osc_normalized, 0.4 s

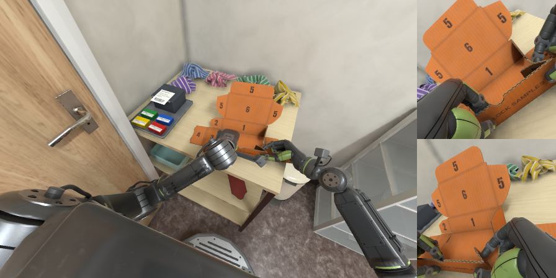R 481 -51 838, -9 88 -47, 100 9 -1, 8, tips 15 29 124, 16 60 124, 7 44 63, -10 42 56, -22 42 51. L 456 69 828, 22 2 -98, -97 -6 -22, 0, tips 15 -42 123, 24 -53 126, 6 -53 125, -10 -43 56, -22 -41 51. Base. Camera 91 26 1335, 59 22 -78, 35 -94 0

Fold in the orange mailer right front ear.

[0.047, -0.249, -0.003, 0.000, 0.000, 0.000, 0.45, 0.001, -0.065, 0.003, 0.000, 0.053, 0.005, -0.006, -0.001, 0.046, 0.000, -0.004, 0.037, 0.005, -0.007, 0.031, 0.001, -0.003, 0.024, 0.000, 0.000, 0.000, 1.00, 0.000, 0.000, 0.000, 0.000, 0.000, 0.000, 0.000, 0.000, 0.000, 0.000, 0.000, 0.000, 0.000, 0.000, 0.000, 0.000, 0.000, 0.000]
